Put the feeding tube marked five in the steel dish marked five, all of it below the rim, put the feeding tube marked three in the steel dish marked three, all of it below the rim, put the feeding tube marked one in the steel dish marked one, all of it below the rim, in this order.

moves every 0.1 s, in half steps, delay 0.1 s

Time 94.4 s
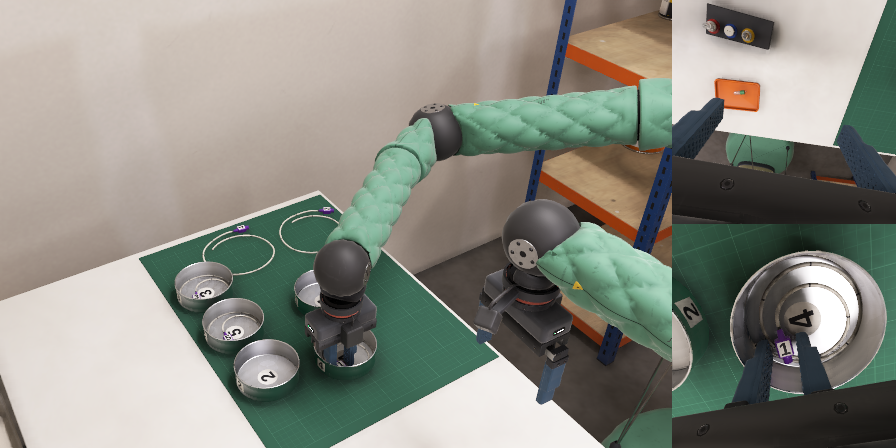C536 R502737466500600500586500552024e553685582 L558683416500600500450500587110e660644342

hold
hold
hold
hold
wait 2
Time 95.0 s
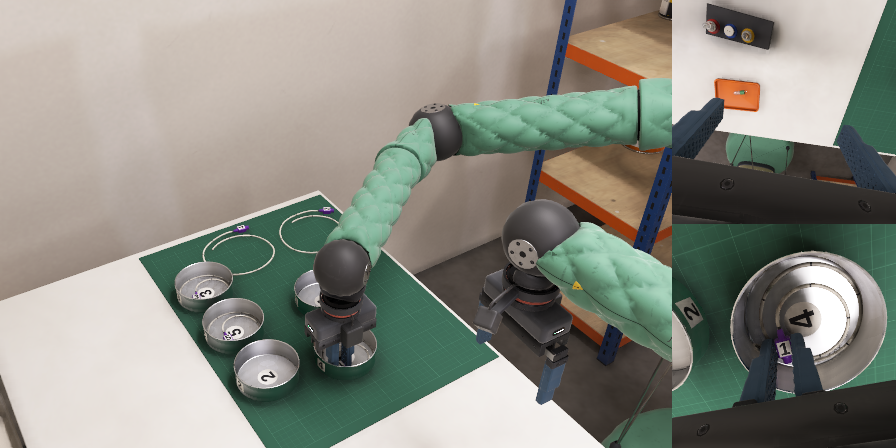C536 R502737466500600500586500552015e553685582 L558683416500600500450500587110e660644342

hold
R504498499500500500495
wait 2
R504490499
R502480500
R502464500
R504450499
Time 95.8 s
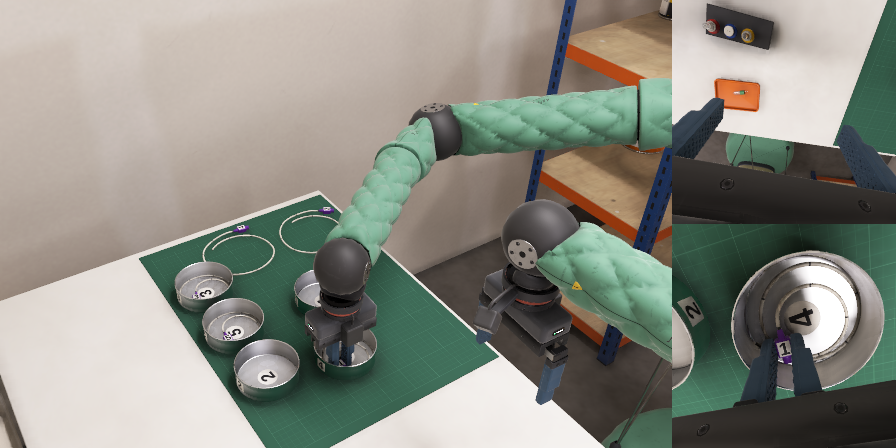C536 R502736466500600500586500552014e553685582 L558683416500600500450500587110e660644342

R504432499
R502420500
R502404500e489464479
R502394500e489456479
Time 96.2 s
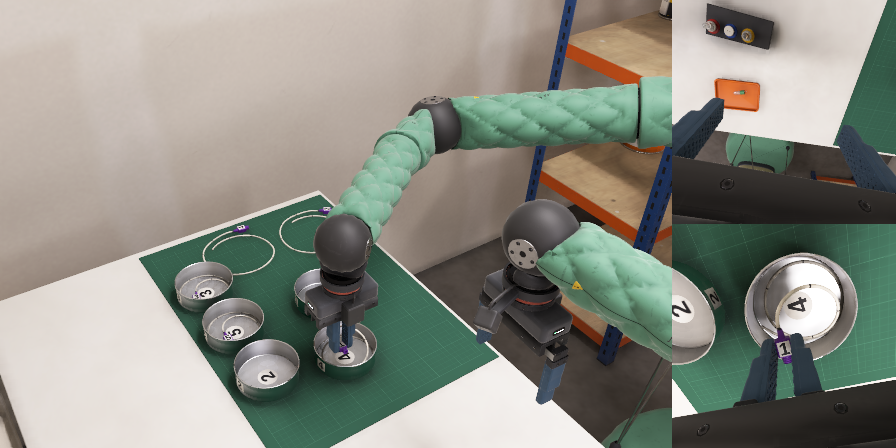C536 R502723466500600499586500552014e552680582 L558683416500600500450500587110e660644342

R502384500
R504384499
R502388502
R499396506e493444483
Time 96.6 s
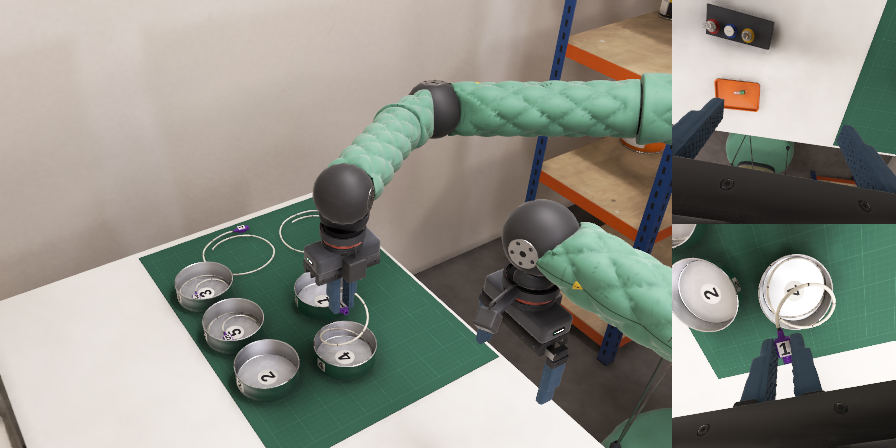C536 R502700466500600499586500552014e551670580 L558683416500600500450500587110e660644342

R493408519e495430495
R487422532e498448502
R478444546e502468512 Le493512505
R472460557e505464521
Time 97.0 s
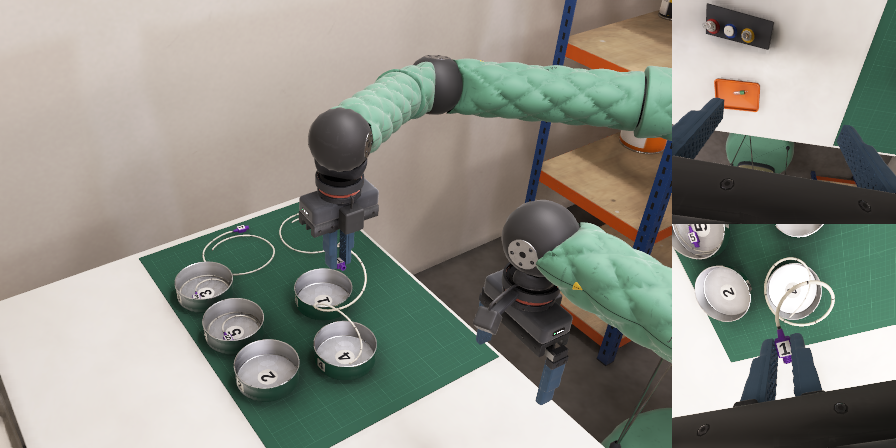C536 R500682469500600500586500552014e550657582 L558684416500600500450500587110e660644342

R466478570e509472533
R463492578e509490535
R465504576
R466508572
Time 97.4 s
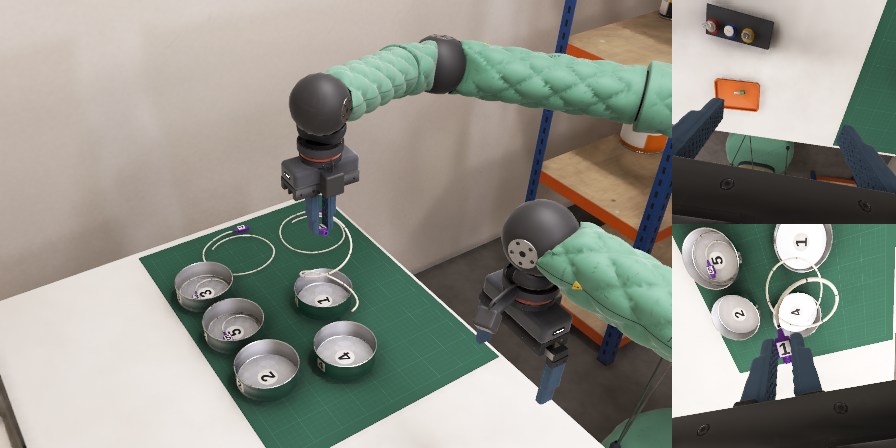C536 R492676484500600499586500552014e553651592 L558683416500600500450500587110e660644342

R470508559
R478504544
R486502530
R493500521
